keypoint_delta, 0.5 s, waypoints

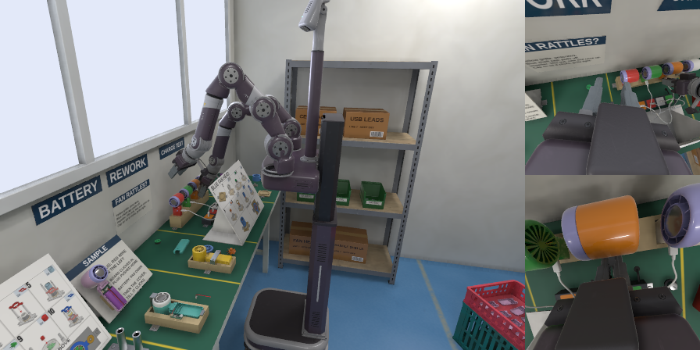R -323 657 1521, -41 91 9, 20 0 98, 11. L -365 428 1215, -61 70 38, 53 0 85, 36. Base. Camera 744, 1 33 94, 100 -2 0

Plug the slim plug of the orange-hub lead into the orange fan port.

R497501501502499511498499489 L498501501500499499500500499 B500500500
